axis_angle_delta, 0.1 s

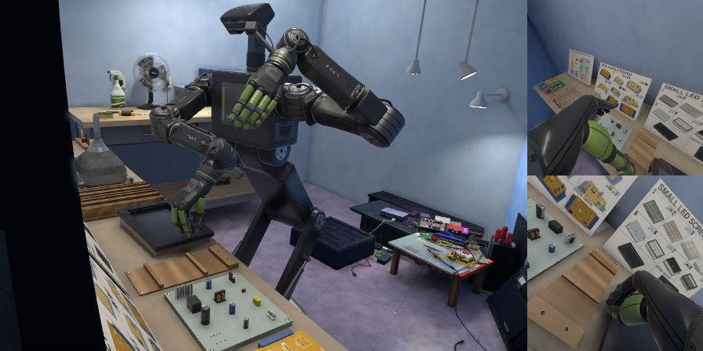R 459 193 67, 0 0 -100, 99 -16 0, 0, tips 15 41 124, 24 51 125, 6 51 126, -10 40 66, -21 39 59. L 438 329 387, 36 -42 -84, -76 -65 1, 96, tips 15 12 123, 21 -106 124, 4 -106 125, -13 -107 122, -28 -104 102. Base. Camera 1064 946 513, -73 -62 -29, -66 75 5

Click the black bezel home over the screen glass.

right position: 0.0 0.0 0.0; thumb: 0.0 0.3 -0.1; index: -0.1 -0.4 -0.1; middle: 0.0 -0.3 -0.2; ring: 0.0 0.0 -0.3; little: 0.1 0.0 -0.3
base: 0.0 0.0 0.0
